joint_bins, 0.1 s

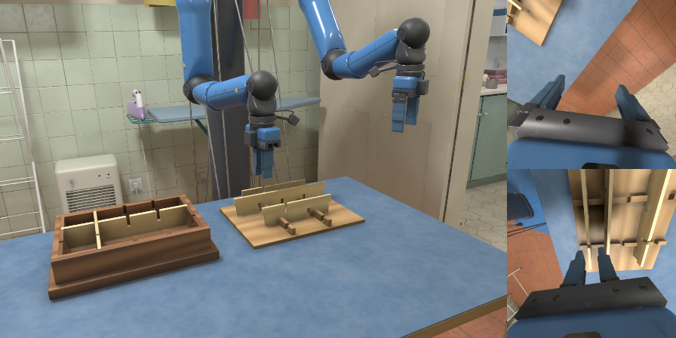R joints -1 -8 110 0 -102 96, 385 -213 925, 0 -1 -100, 100 -8 0, 26. L joints -12 27 85 0 -112 28, 575 111 1037, 0 0 -100, -28 96 0, 94. Torso joints 817. Camera 1163 -796 1252, -77 55 -31, 59 81 -3

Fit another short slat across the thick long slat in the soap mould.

122 129 126 128 130 141 70 128 128 128 128 128 128 255 128
